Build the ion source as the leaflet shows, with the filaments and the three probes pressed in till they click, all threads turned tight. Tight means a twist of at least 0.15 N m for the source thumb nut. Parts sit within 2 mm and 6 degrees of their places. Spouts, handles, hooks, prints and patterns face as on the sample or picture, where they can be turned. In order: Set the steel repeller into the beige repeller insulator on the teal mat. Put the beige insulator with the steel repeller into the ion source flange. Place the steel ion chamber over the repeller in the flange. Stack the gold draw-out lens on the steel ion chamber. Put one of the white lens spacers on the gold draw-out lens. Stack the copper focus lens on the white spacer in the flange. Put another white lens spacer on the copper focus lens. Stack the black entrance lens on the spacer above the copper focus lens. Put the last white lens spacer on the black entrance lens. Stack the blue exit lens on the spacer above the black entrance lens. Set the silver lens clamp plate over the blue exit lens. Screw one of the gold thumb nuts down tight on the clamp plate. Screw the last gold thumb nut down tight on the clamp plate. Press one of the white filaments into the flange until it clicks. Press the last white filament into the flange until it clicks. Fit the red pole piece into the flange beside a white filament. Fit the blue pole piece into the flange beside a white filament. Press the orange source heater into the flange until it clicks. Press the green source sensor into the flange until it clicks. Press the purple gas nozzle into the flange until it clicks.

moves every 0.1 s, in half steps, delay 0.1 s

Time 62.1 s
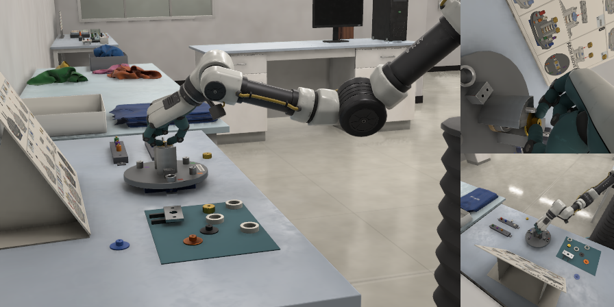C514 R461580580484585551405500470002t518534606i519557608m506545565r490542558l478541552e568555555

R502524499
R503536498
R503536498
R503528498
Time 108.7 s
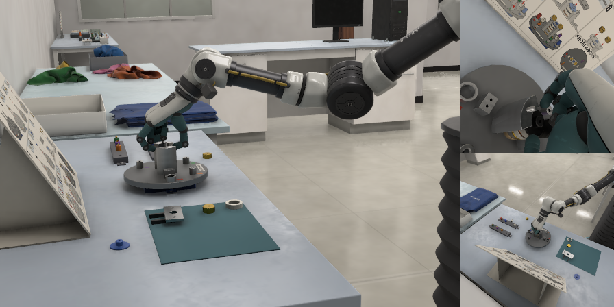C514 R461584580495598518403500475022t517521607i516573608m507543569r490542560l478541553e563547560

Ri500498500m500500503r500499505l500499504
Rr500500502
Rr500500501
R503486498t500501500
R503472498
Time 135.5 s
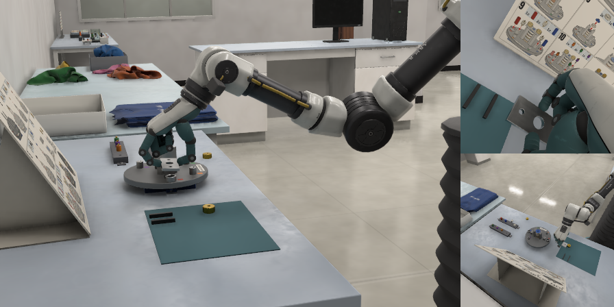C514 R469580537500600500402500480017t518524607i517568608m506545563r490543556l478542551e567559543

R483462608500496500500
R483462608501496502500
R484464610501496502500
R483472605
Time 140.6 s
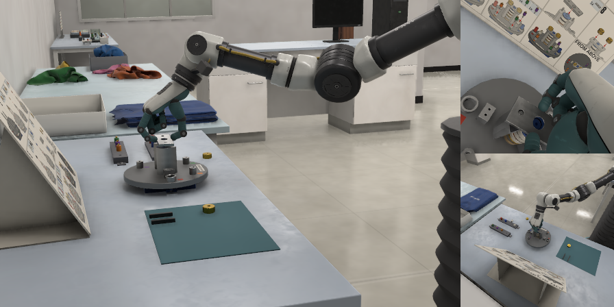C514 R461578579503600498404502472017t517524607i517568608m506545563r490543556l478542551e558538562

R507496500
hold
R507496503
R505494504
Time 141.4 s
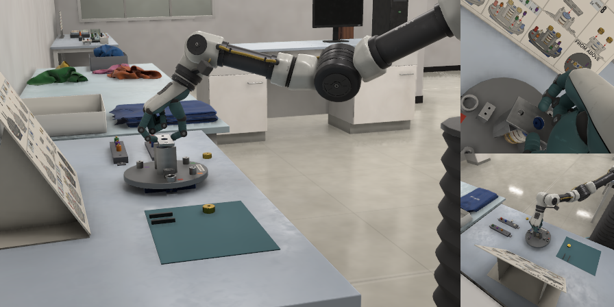C514 R462578579503600498404502472017t517524607i517568608m506545563r490543556l478542551e558538563

R499494498
R501494497
R503494498
hold
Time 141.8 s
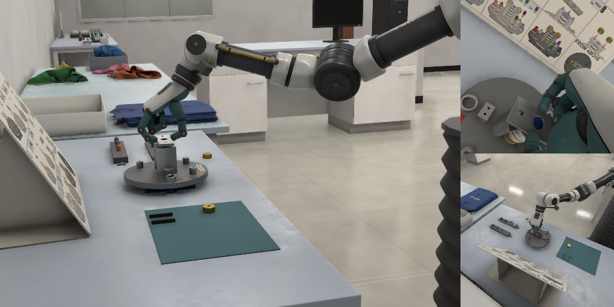C514 R461578579503600498404502472017t517524607i517568608m506545563r490543556l478542551e557538562

R503494498
hold
hold
R503496498498500501500
R503496498496500500500
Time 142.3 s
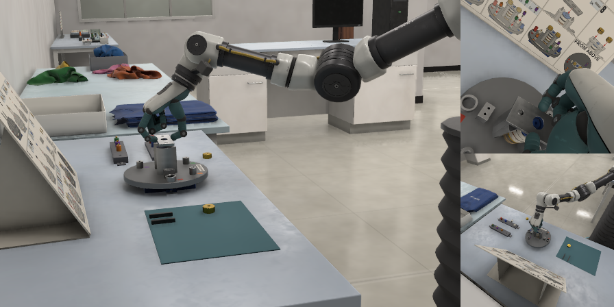C514 R462578579503600498404502472017t517524607i517568608m506545563r490543556l478542551e558538562

R503498498495500499500
R502498499495500499500
hold
hold
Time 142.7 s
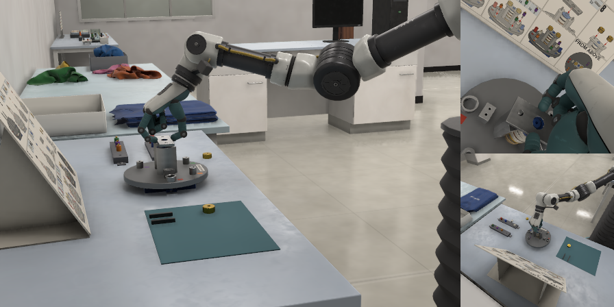C514 R462579579503600495404502472017t517524607i517568608m506545563r490543556l478542551e557537563

hold
R502498496
R502502496
R502504496
R503504498
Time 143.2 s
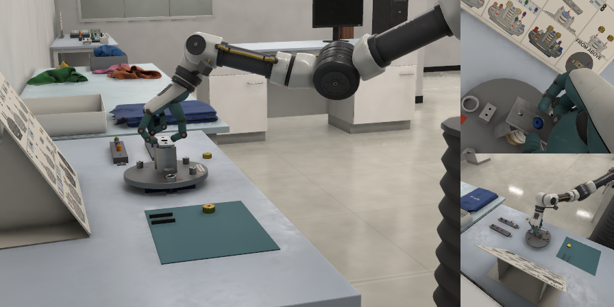C514 R462579579503600494404501472017t517524607i517568608m506545563r490543556l478542551e557537562

hold
R503498498500500500500
hold
hold
R502498496t499508497i501493498
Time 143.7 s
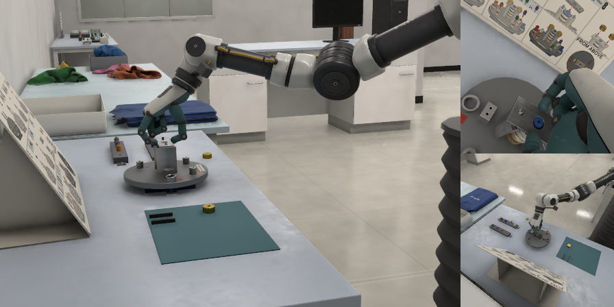C514 R462580579503600494404502472017t517524607i517568608m506545563r490543556l478542551e557537562

Rt501500500i500499500
Rt500498500i500502500
Rt500495501i500504500
Rt500496500
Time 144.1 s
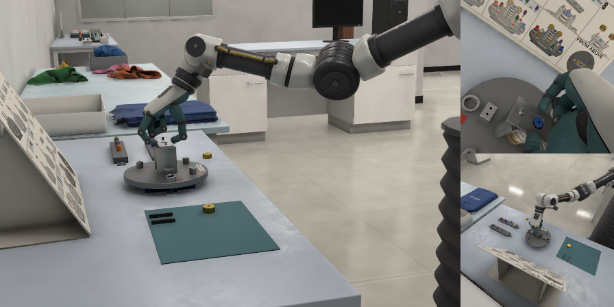C514 R461580579503600494404501472018t517523607i517569609m506545563r490543556l478542551e557537562

hold
Rt500501499i500501499m500499504r500498504l500499503
Rm500498507
Rm500499507r500498507l501498506
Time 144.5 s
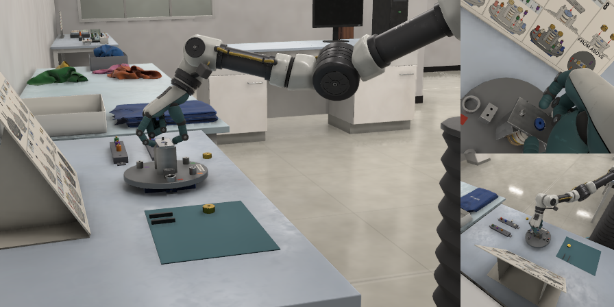C514 R461581579503600494404502472023t517520607i517572608m506544564r490543557l478541551e557537562

Rm500500506l500499503
R504488500m500501504r500500504l500500502
R504478500m500501503r500500502l500500502
R505464488500498500500r500500502
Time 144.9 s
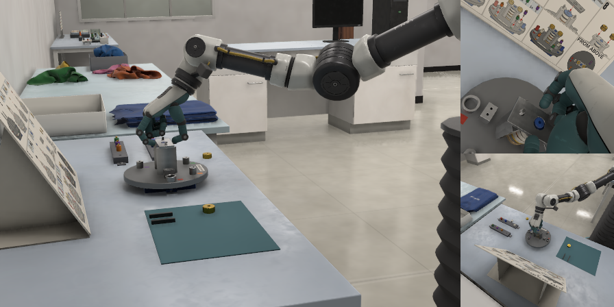C514 R461580579503600494404502472022t517521606i517573608m506543572r490541564l478540556e557537562

R506452471500492500500m500500501
R510452443501486502500l501500501
R513464413501482502500r500500501l501500501
R516478390500482500500
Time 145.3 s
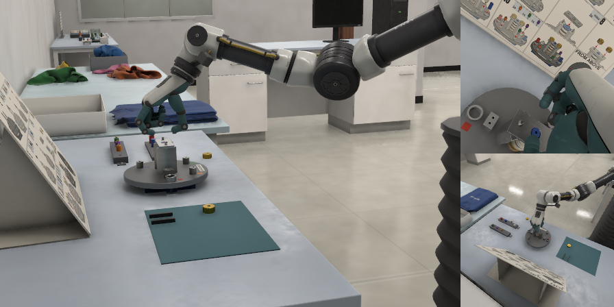C514 R462574576503600494405501469022t517521606i517573608m506544574r490541565l478540558e558538563

R516482386500482500500l500499501
R516484398500482500500
R514484417501486502500
R511488444500490500500
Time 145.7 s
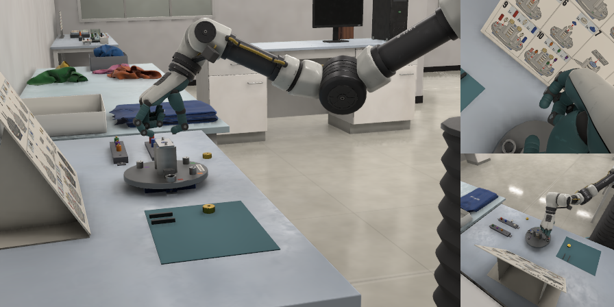C514 R464570554503600496410501456022t517521606i517573608m506544574r490541566l479539559e559545557

R507492473
R502496492
R502496499
hold
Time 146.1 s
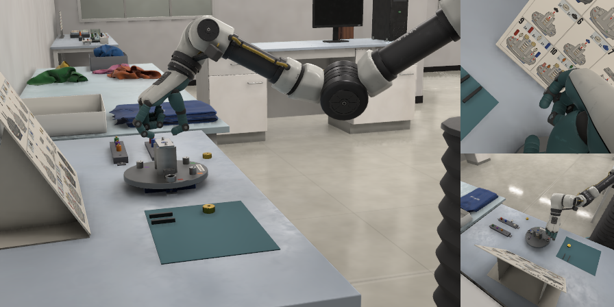C514 R465569546504600496412501453022t517521606i517573608m506544574r490541566l478539559e559546553

hold
B499498501
B498494502
B496489502
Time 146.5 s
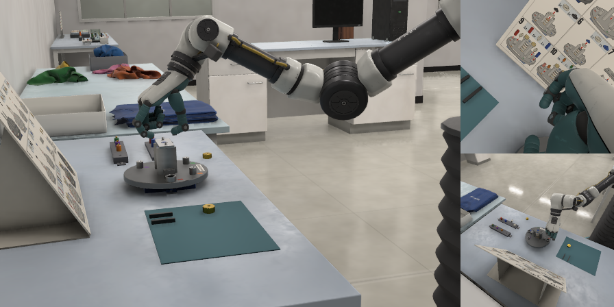C514 R465568546504600496412501452022t517521606i517573608m506544574r490541566l478539559e559546554

B494484503
B492480505
B490476506
B489472507
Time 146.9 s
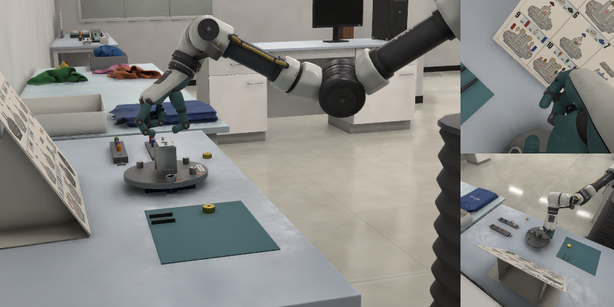C514 R465569551504600496412501452022t517521606i517573608m506544574r490541566l478539559e559546560

B488469508
B487465508
B486462509
B485460510
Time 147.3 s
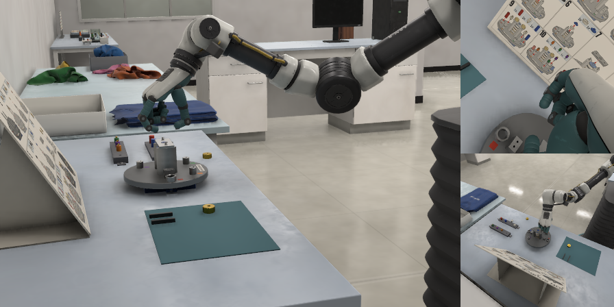C514 R465569563504600496414501449022t517521606i517573608m506544574r490541566l478539559e559546571

B483458510
B483456510
B483455511
B482454512
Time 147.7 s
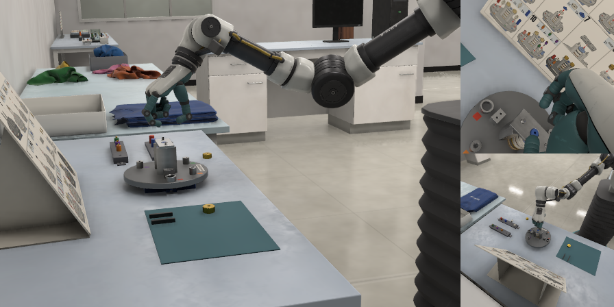C514 R465568577504600496415501447022t517521606i517573608m506544574r490541566l478539559e558546588

B482453512
B482454511
B483454511
B483456511
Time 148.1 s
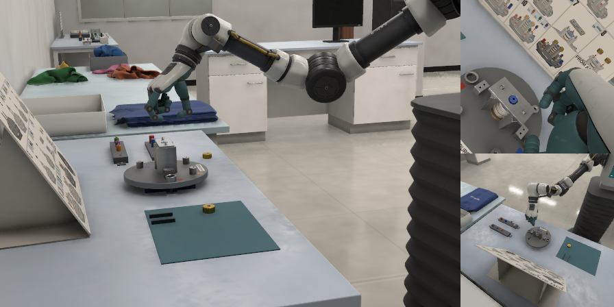C514 R464569592504600496417501444022t517521606i517573608m506544574r490541566l478539559e556546606

R502496496 B483457511
B484459510
B485461509
B486463508
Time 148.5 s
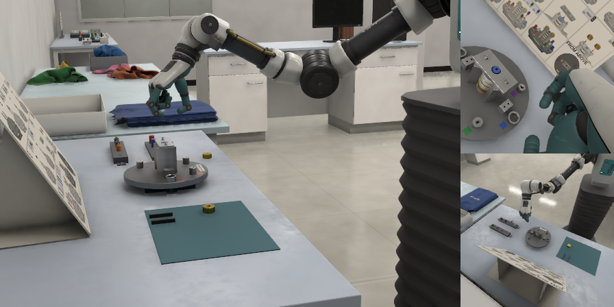C514 R463569606504600496419501441022t517521606i517573608m506544574r490541566l478539559e555546623

B487467508
B489470508
B490474507
B491478505
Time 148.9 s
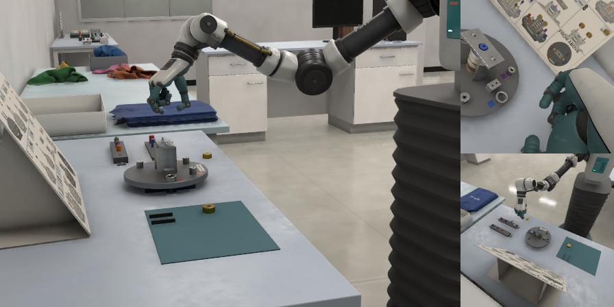C514 R462569615504600496420501440022t517521606i517573608m506544574r490541566l478539559e553546636

B493483504
B495487503
B497491502
B498495501
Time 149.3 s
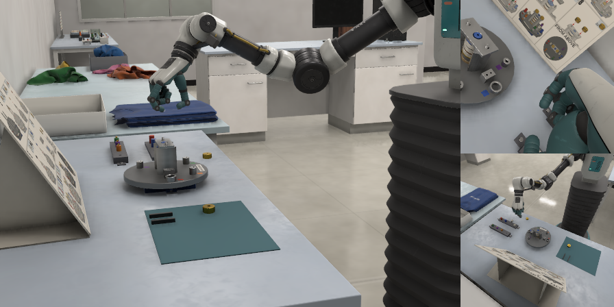C514 R461569621504600496421501439022t517521606i517573608m506544574r490541566l478539559e552546643

hold
hold
hold
hold
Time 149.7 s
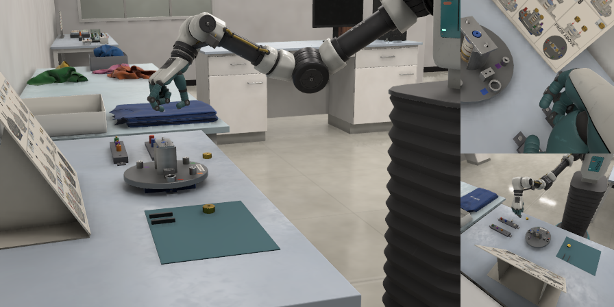C514 R461569622504600496421501439022t517521606i517573608m506544574r490541566l478539559e552546644

hold
R511500472500494500500t500503500i500499500
R521504441501488502500t500504499i500496499m500500499r500500499l500501499
R529508408501482502500t500504500i500495500m500500501r500499500l501500500
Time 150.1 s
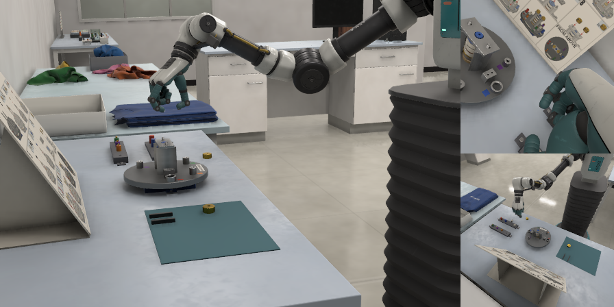C514 R461569621504600496422501438021t517522606i517573608m506544574r490541566l478539559e552546644

R533510394501480502500t500504499i500496499m500500499r500500499l501500500
R534510389501480502500t500502500i500498500m500500501r500500501
R534510389501480502500t500502499i501496499m500500499r500500499
R534512389501478502500t500500501i500500501m500500501r500500501
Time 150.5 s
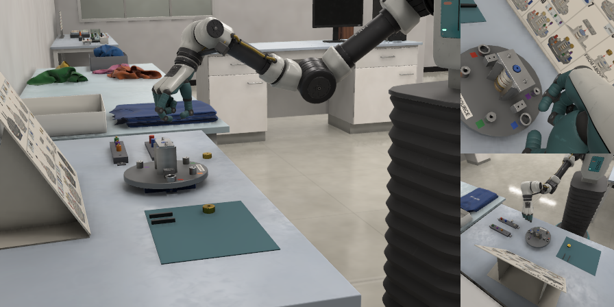C514 R467571602503600497430501429014t517527606i517568607m506544574r490540566l479539559e553551632

R534510389499478503500t500502499i500497499m500500499r500500499
R536512388501478502500t500499501i499502501m500500501r500500501
R536512388501478502500r499500500
R535512391501478502500r499500500
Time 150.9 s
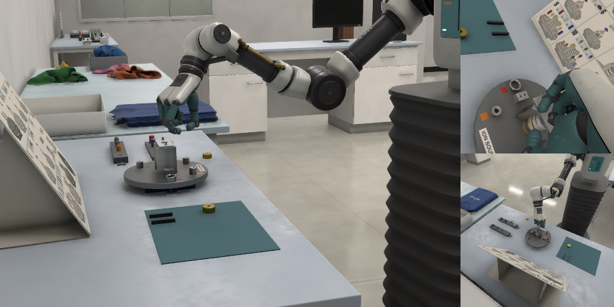C514 R473575578503600499443500418013t517527606i517567608m506543574r490540566l479539559e556554617

R535510391499480503500r500500499
R535510391499480503500r501500500
R534512389501478502500
R534512389501478502500
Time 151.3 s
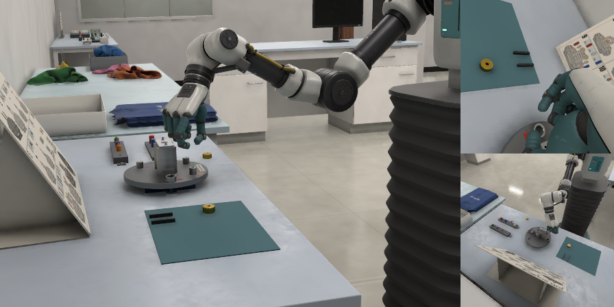C514 R480578557502600499455500411014t517526607i517568608m506543575r490540566l479539559e560553601

R534512389501478502500
R534518393499478503500
R532526402499478503500
R524544427501486502500
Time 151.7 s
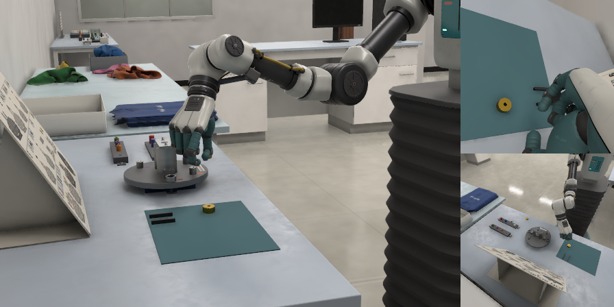C514 R485581536501600500469500405014t517526607i517568608m506543575r490540566l479539559e563548588

R516556456501494502500
R508560479
R505552492
R503532498
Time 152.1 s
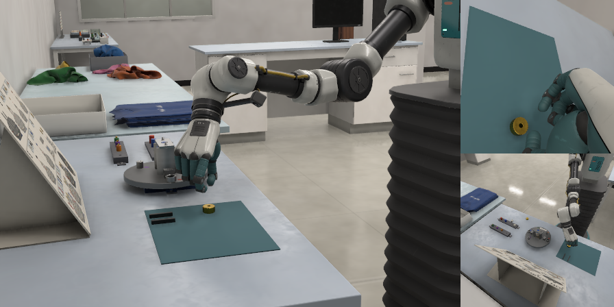C514 R488592528500600500473500404014t517526607i517568608m506543575r490540566l479539559e564545583

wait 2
R503496501
hold
R503502501
R503512498
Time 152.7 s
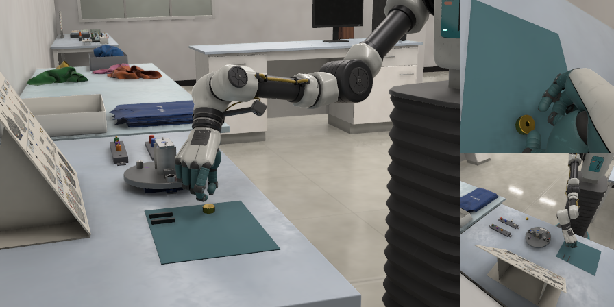C514 R488595528500600500473500404014t517526607i517568608m506543575r490540566l479539559e564546583

R503518498
R503518498
R502518499
R503518498
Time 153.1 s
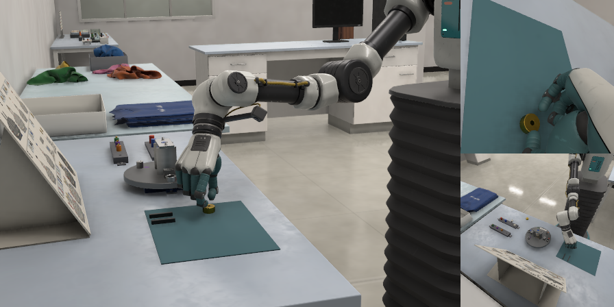C514 R488599528500600500473500404014t517526607i517568608m506543575r490540566l479539559e564546584

R502512499
hold
R503498501
hold
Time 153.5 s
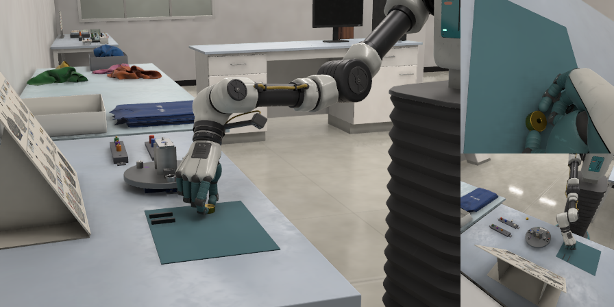C514 R488602528500600500473500404014t517526607i517568608m506543575r490540566l479539559e564546584

hold
Rt501505500i501495500
hold
Ri501494500
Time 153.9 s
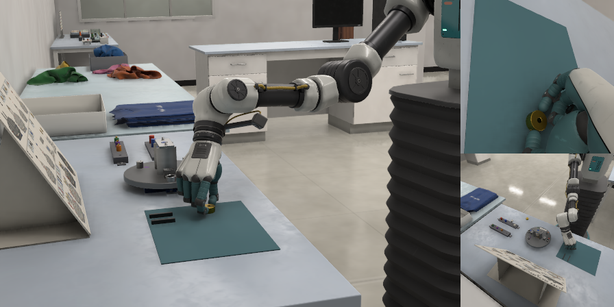C514 R488602528500600500473500404013t517527607i517567608m506543575r490540566l479539559e564546584

Rt500499499i500498499
Rt500502498i501496497m500500498r500500498l500500499
Rt500506497i501494496m500500497r500500497l500500497
Rt500507497i501494497m500500497
